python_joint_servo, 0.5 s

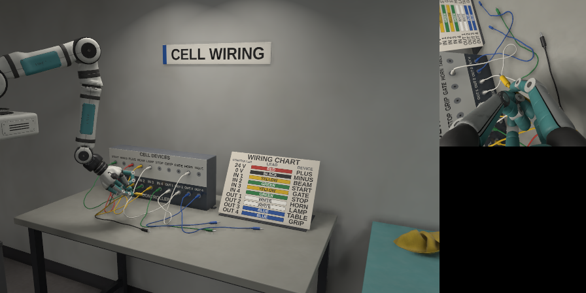R joints 28 64 125 19 -54 -140, 445 -280 135, 45 -54 -71, 7 81 -58, 17, tips 0 28 98, 7 -4 143, -7 -11 122, -5 6 142, -26 -8 109. Torso joints 953. Base. Camera -724 -1244 643, 89 42 -20, 43 -90 1
arm.servo_j([0.490, 1.122, 2.187, 0.332, -0.944, -2.445])
arm.gripper.move(0.017)
arm.move_thumb(0.000, 0.028, 0.098)
arm.move_index(0.007, -0.004, 0.143)
arm.move_middle(-0.007, -0.011, 0.122)
arm.move_ring(-0.005, 0.006, 0.142)
arm.move_little(-0.026, -0.008, 0.109)
torso.move(0.953)
base.move(0.000, 0.000, 0.000)

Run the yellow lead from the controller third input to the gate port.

arm.servo_j([0.733, 0.891, 2.110, -0.481, -0.657, -2.425])
arm.gripper.move(0.014)
arm.move_thumb(0.000, 0.028, 0.100)
arm.move_index(-0.003, 0.002, 0.136)
arm.move_middle(-0.009, -0.013, 0.118)
arm.move_ring(0.002, 0.000, 0.137)
arm.move_little(-0.026, -0.008, 0.108)
